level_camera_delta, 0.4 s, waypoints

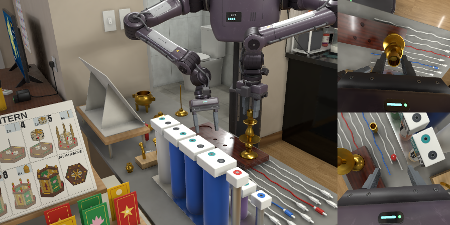R 120 579 1167, 7 91 -41, -98 0 -17, 68. L 287 512 1154, 0 100 0, 62 0 -78, 38. Base. Camera 733, -2 39 92, 100 5 0

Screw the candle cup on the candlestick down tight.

R500501500500500500500 L501501500500491500462 B500500500
